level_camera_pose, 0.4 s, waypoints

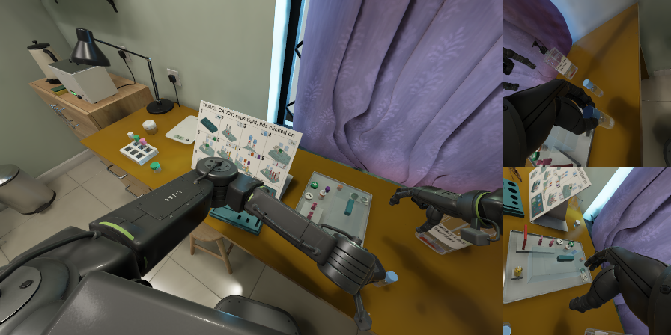R 380 407 203, 0 100 0, -25 0 97, 62, tips 12 2 104, 20 77 105, 6 76 105, -9 34 56, -18 33 50. L 251 502 85, 1 100 0, -98 1 -19, 17, tips 12 -24 104, 21 -52 106, 6 -53 105, -9 -35 48, -18 -35 43. Base. Head 14 49. Camera 1370, 0 75 66, 100 0 0
R595602301500600500475500597062t500500500i500500500m500500500r500500500l500500500 L563625271501600500402501481017t500500500i500500500m500500500r500500500l500500500 B500500500 E500500

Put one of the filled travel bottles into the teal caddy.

R595602301500600500475500597063t500501500m500501500l501500500 L540623289500600500402500481001t503480494i497511497m499509497r500499499 E499500
